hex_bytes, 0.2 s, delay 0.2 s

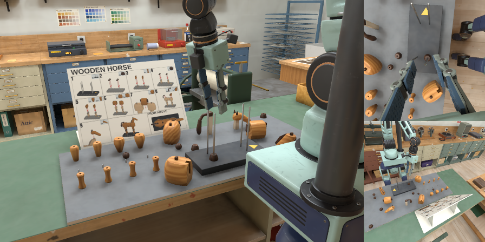R 91 269 814, 17 97 17, 68 1 -73, 39. Base. Camera 479, -1 37 93, 100 2 0

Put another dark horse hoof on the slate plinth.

A3D77B8807CE7AE8E3B6F800800800
